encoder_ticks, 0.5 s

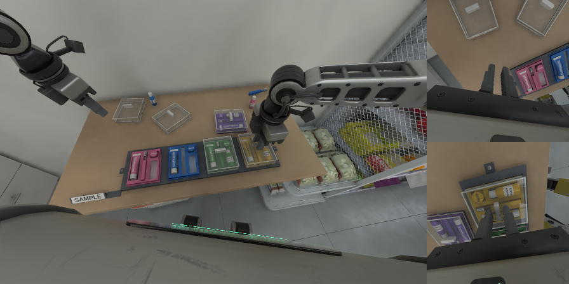R joints 91 35 -104 114 -95 77 153, 377 -107 48, 0 0 -100, -96 -28 0, 21. L joints 106 87 -103 118 90 -83 8, 374 375 137, 15 -6 -99, -39 -92 -1, 14. Torso joints 393. Base. Head 7 56. Camera 110 9 432, 55 7 -83, 12 -99 0
3078,2450,862,3343,963,2924,3789,21,3255,3036,875,3390,3077,1104,2141,14,393,0,0,2048,2125,2690

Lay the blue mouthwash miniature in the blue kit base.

3180,2640,916,3428,1069,2983,3811,21,3267,2765,815,3211,3049,1054,2651,37,392,0,0,2048,2125,2690
